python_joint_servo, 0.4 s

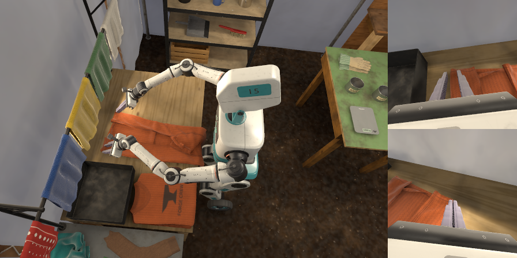R joints 81 30 -104 55 -92 26 19, 755 -214 826, 65 25 -72, 22 -97 -14, 2. L joints 69 7 -68 48 -143 52 43, 767 71 854, 68 -9 -73, -6 -100 7, 30. Torso joints 338. Base. Camera 286 632 2304, -2 -46 -89, -100 -7 6
right.servo_j([1.408, 0.527, -1.813, 0.958, -1.604, 0.461, 0.338])
right.gripper.move(0.002)
left.servo_j([1.202, 0.124, -1.193, 0.833, -2.489, 0.913, 0.757])
left.gripper.move(0.030)
torso.move(0.338)
base.move(0.000, 0.000, 0.000)

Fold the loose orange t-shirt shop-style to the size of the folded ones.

right.servo_j([1.404, 0.540, -1.804, 0.959, -1.591, 0.461, 0.314])
right.gripper.move(0.000)
left.servo_j([1.204, 0.083, -1.207, 0.759, -2.497, 0.873, 0.730])
left.gripper.move(0.033)
